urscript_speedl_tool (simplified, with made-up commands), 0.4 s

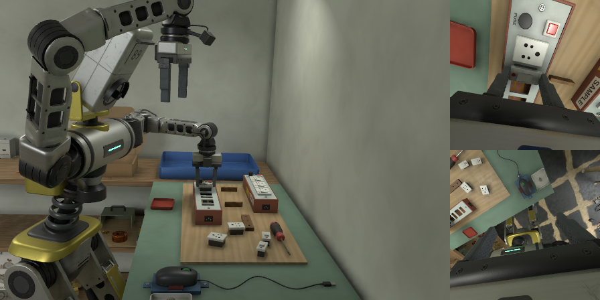R -115 98 1026, 0 100 0, -22 0 -98, 110. L -52 496 1621, 0 100 0, 99 0 10, 53. Base. Camera 1390, 1 22 98, 100 -5 0

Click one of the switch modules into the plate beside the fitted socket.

right: speedl(in_tool([0.000, 0.000, 0.000, 0.00, 0.00, 0.00]), a=5)
right: rq_move(0)
left: speedl(in_tool([0.000, 0.000, 0.059, 0.00, 0.00, 0.00]), a=5)
left: rq_move(156)
set_base([0.000, 0.000, 0.000])
